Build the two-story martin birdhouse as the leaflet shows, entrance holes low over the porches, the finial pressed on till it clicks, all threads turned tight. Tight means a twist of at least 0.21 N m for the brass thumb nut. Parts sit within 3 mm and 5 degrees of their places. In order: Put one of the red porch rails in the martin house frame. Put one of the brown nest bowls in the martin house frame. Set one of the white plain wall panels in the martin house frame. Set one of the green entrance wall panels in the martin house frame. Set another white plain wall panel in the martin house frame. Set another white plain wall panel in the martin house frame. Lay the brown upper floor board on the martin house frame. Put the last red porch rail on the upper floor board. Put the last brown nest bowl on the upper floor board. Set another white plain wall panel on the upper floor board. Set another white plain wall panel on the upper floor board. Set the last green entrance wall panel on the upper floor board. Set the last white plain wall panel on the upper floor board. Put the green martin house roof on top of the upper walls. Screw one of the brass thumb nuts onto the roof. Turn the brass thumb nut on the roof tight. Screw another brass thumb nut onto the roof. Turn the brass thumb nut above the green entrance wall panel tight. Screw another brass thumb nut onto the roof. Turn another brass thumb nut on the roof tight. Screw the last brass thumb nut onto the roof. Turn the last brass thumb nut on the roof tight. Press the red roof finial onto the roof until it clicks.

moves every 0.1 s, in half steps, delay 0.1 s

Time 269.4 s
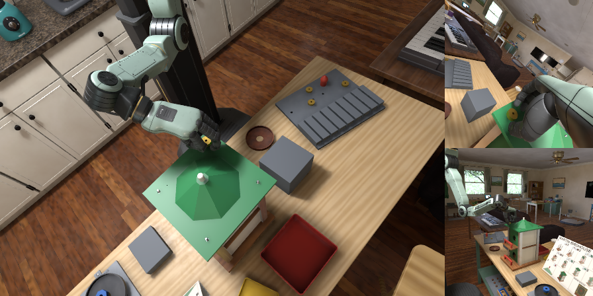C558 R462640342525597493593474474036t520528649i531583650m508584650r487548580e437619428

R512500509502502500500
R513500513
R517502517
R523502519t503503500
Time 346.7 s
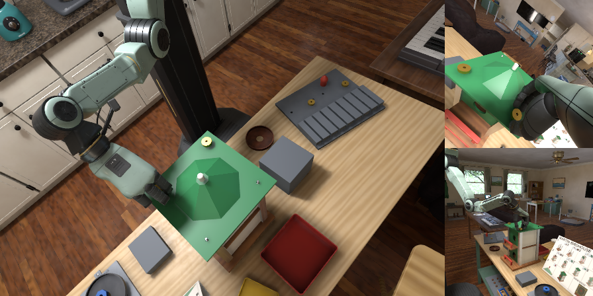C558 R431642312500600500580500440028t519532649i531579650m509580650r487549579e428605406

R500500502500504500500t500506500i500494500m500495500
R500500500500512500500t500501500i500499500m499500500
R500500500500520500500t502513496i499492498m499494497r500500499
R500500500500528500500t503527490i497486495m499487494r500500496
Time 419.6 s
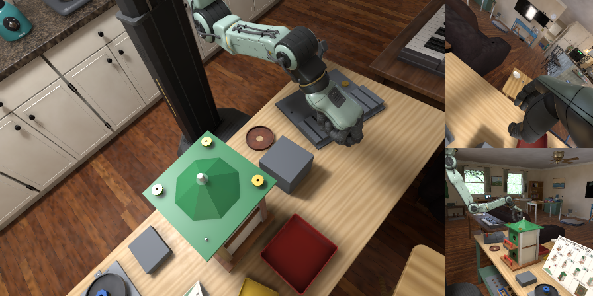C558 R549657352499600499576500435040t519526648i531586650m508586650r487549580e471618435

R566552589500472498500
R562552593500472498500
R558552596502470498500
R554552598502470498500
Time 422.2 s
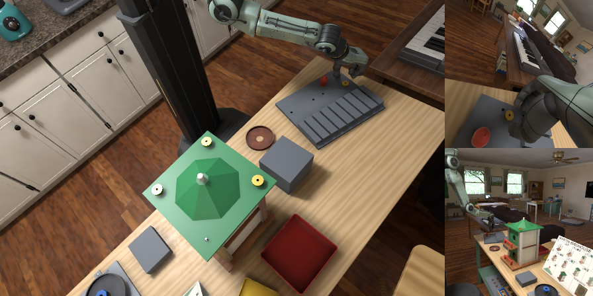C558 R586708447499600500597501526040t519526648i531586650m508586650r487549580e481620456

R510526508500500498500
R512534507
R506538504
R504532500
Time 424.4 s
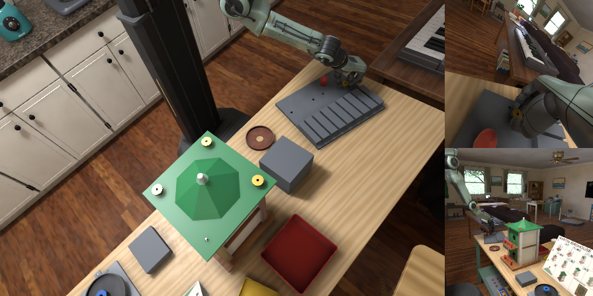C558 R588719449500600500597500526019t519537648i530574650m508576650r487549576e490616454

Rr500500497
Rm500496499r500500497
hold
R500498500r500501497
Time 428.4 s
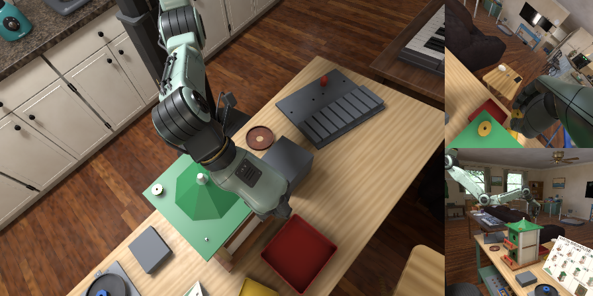C558 R494632296499600499581500441019t519537648i531573650m508575649r486552567e457596394

R390504449500514500500t500510497i499496499m499493498
R392514453500512500500t501512497
R406520464500510500500
R425518473500510500500
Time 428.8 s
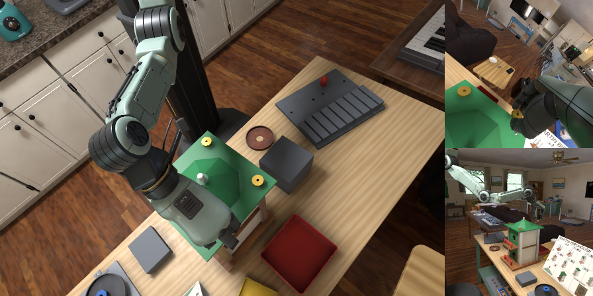C558 R468634284500600500574500433018t519537648i531573650m507575650r486552567e444588386

R449514482
R472510491498504500500
R490504496
hold
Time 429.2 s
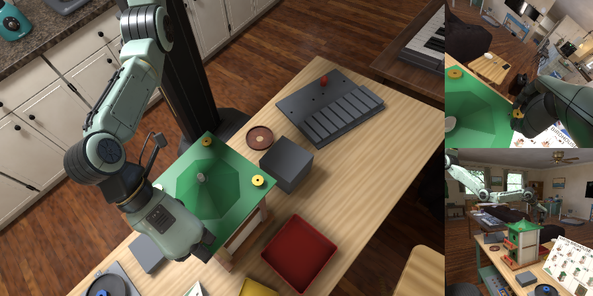C558 R460636281500600500572500430018t519537648i531573650m507576650r486552567e440586384

R500500500500500502500
hold
hold
hold
R500498502
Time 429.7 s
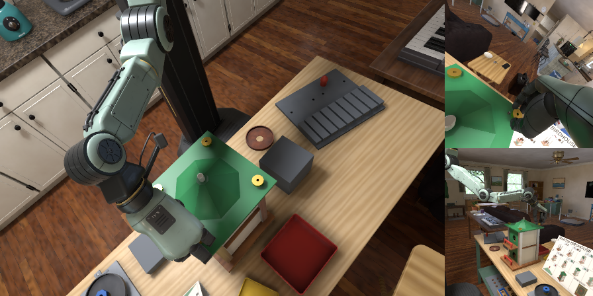C558 R460636281500600500572500430018t519537648i531573650m507576650r486552567e440585384

hold
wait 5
R508504502
R516510501500500498500
R518514501
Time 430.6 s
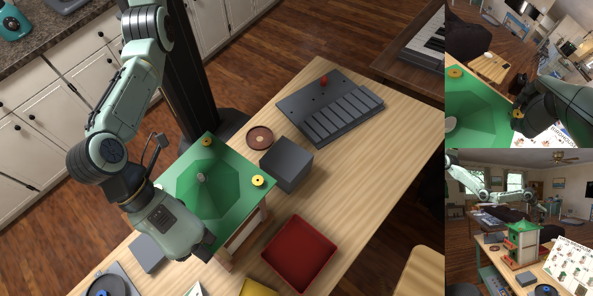C558 R461638281500600500572500430018t519537648i531573650m507576650r486552567e441586385

R514516501
R508516502
R502514502
R500510502
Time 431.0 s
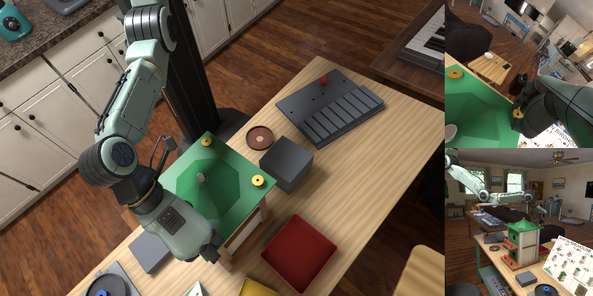C558 R463640281500600500572500430018t519537648i531573650m507575650r486552567e442586385

Rt500511497m500492497
hold
hold
hold
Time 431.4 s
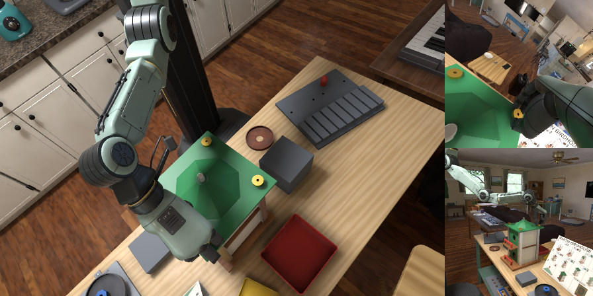C558 R463640281500600499572499430018t519537648i531573650m507575650r486552567e442586385

R500502502
R500494502
R500488500
R500484500
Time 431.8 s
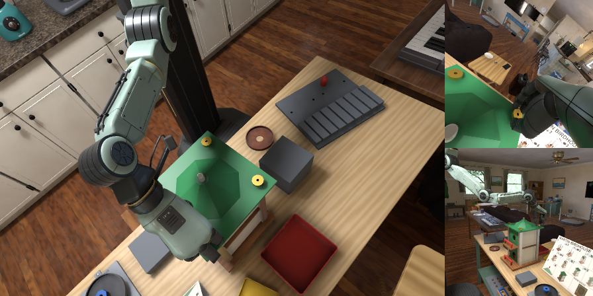C558 R463639282500600500572500430018t519537648i531573650m507576650r486552567e442587385

hold
R500496502
hold
hold
hold
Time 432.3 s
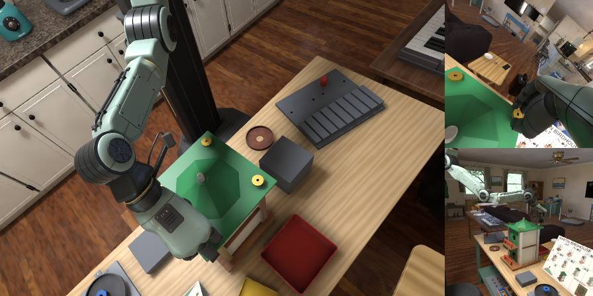C558 R463638282500600500572500430018t519537648i531573650m507576650r486552567e442587385

R500504500
R500508502
R500510502502500500500
R502510502
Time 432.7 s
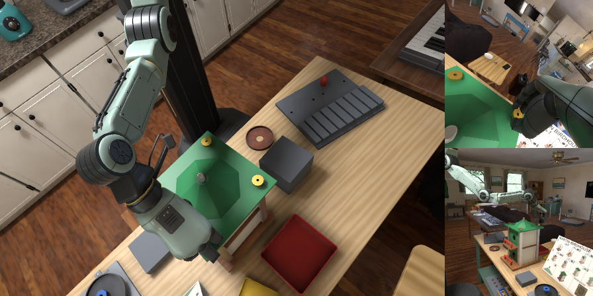C558 R463639282500600500572500430018t519537648i531573650m507576650r486552567e442587385

R502508500
R500508500
R500504500
hold
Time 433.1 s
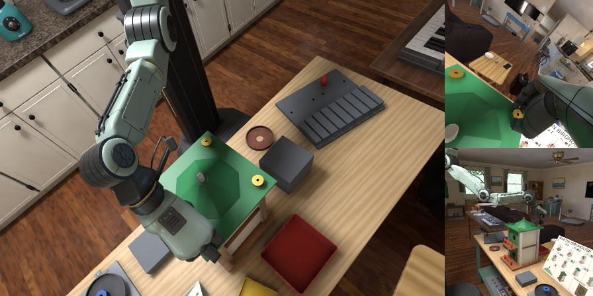C558 R463641282500600501572500431018t519537648i531573650m507575650r486552567e442586385

hold
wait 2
R500500500500512500500
R500502500500528500500
R500502500500544500500
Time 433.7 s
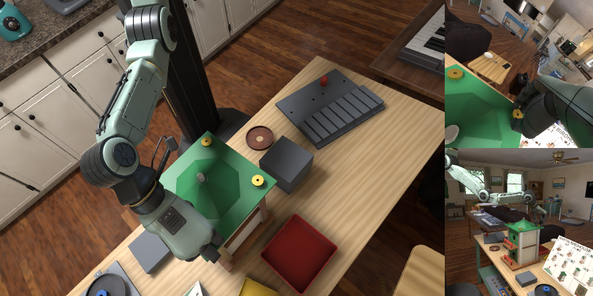C558 R463641282501600501569500428018t519537648i531573650m508575650r486552567e442588386

R502502500500556502500
R502502500500562502500
R500502500500564500500
R502502500498564500500
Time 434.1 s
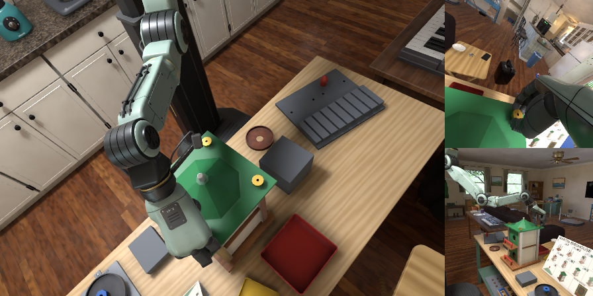C558 R464641282501600500530500405018t519537648i531573650m508575650r486552567e448597395

R502502500500564502500
R500502500500564502500
R502502500500564502500
R502500502500558502500
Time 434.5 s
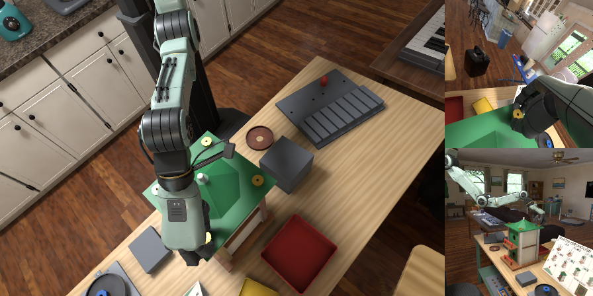C558 R464641282501600499482500402018t518537648i531573650m508575650r486552567e455599397

R500500502500544502500
R500502500500528500500
hold
R500500502
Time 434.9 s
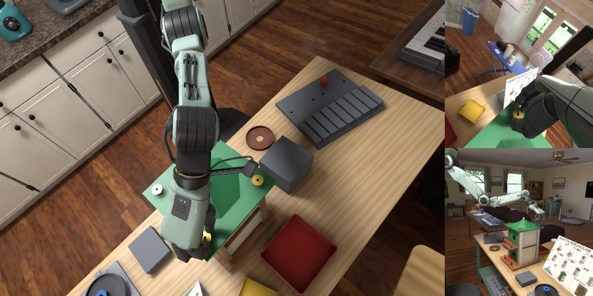C558 R464641282501600499455499411018t518537648i531573650m508575650r486552567e458597395

R500500502502500502500
Rt502511498
hold
Rt501506498i500498499m500495498
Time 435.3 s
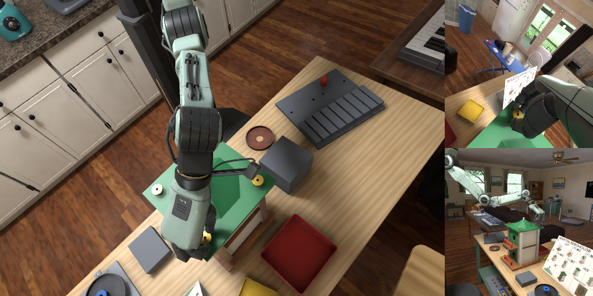C558 R464641282500600499455500411018t519537648i531573650m508575650r486552567e459597395

R500502502498500500500t500500499i500499500m500499500
R500502502496500502500t499499500i499500500m500501500
R498500504492500504500i500501500
R494498506486500507500t500499500i500501500m500501500
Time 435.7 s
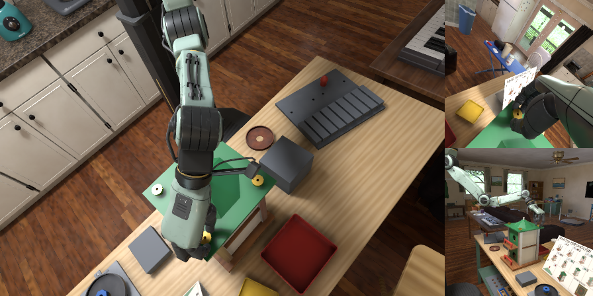C558 R464641282499600497455497411021t519535648i531574650m508577650r486552567e459598397

R492496508477500513500t500499500i500501500m500501500
R490494510473500515500t500496500i500504500m500504500
R494496508478500511500t500493500i499509500m500506500r500498505
R496498504486500507500i499509499r501497508
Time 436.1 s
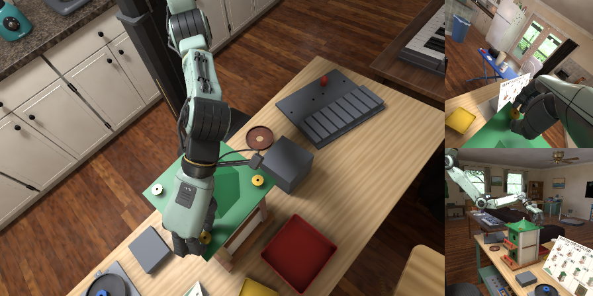C558 R462640283491598483456481412026t519533649i531577651m508578650r486552567e459605404

Rt501497500i499506500r501497508
R500502500498500502500t501500500i500501500r500499506
Rr500499504
Ri500498500r500500503
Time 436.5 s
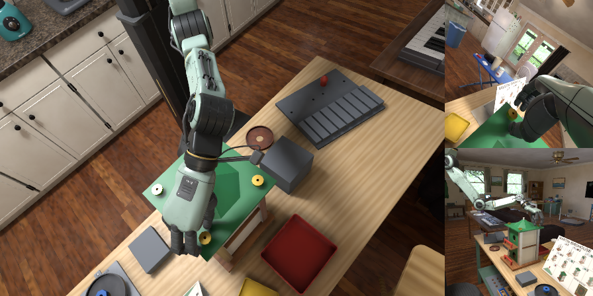C558 R461640283488596477456474414037t519528649i530585650m508583650r486549577e459607407

R500500500t500501500i500499500
Rr500500501
hold
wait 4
R502498494
